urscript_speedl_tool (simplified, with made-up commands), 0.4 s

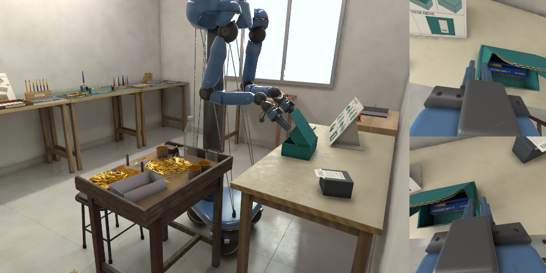R 464 423 1509, 66 64 -38, -50 0 -86, 16. L 598 424 1741, 66 65 -38, -50 0 -87, 16. Base. Camera 596, 1 30 95, 100 -2 0

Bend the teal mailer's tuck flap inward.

right: speedl(in_tool([0.017, -0.018, -0.080, 0.00, -0.23, -0.83]), a=5)
right: rq_move(120)
left: speedl(in_tool([-0.020, -0.013, 0.040, -0.61, -0.17, 0.75]), a=5)
left: rq_move(97)
set_base([0.000, 0.000, 0.000])
